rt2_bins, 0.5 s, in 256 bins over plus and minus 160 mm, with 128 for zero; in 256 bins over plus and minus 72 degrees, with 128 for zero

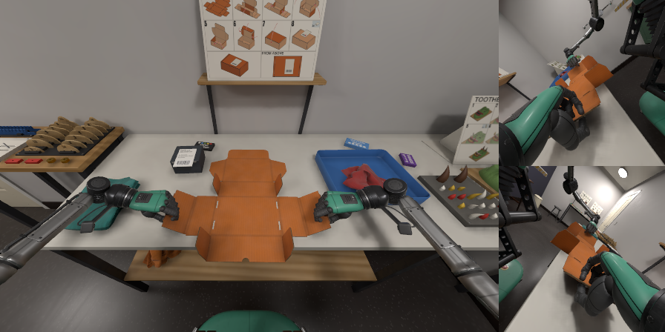R 399 -229 29, 0 41 -91, 1 91 41, 0, tips 18 36 106, 20 54 108, 7 44 68, -9 40 61, -21 40 55. L 403 249 28, 0 -41 -91, 1 91 -41, 0, tips 18 -36 106, 20 -54 108, 7 -43 69, -10 -40 61, -21 -40 55. Base. Head 0 38. Camera 126 0 535, 73 0 -69, 0 -100 0

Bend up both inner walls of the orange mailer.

0 127 150 144 97 128 127 255 128 129 128 128 128 128 128 128 124 128 129 124 127 129 126 128 105 145 160 128 128 255 128 128 128 128 128 128 128 128 124 128 127 125 128 127 126 128 128 128 128 128
